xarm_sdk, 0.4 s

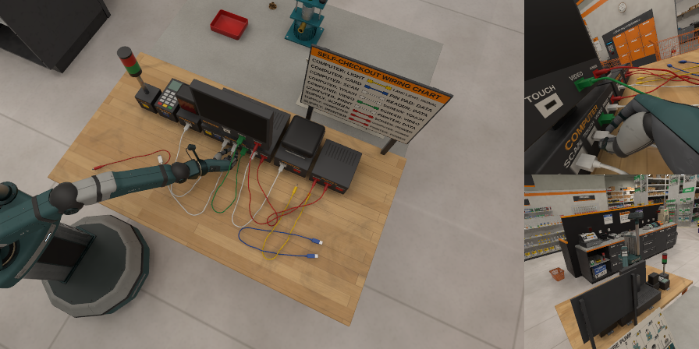R 603 694 891, -1 88 -47, 100 -1 -3, 4, tips 15 34 125, 15 62 126, 7 44 74. Base. Camera 943 256 2088, -15 31 -94, 91 42 0
arm.set_servo_cartesian([603.5, 694.0, 891.3, -176.5, -61.9, 86.4])
arm.set_gripper_position(33)
arm.move_thumb(14.8, 33.9, 124.9)
arm.move_index(15.3, 61.7, 125.5)
arm.move_middle(6.6, 43.7, 73.8)
base.move(0.0, 0.0, 0.0)

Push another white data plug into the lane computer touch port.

arm.set_servo_cartesian([603.5, 694.3, 891.2, -176.5, -61.9, 86.4])
arm.set_gripper_position(3)
arm.move_thumb(16.8, 49.9, 118.9)
arm.move_index(18.3, 46.7, 120.5)
arm.move_middle(6.7, 43.8, 68.4)
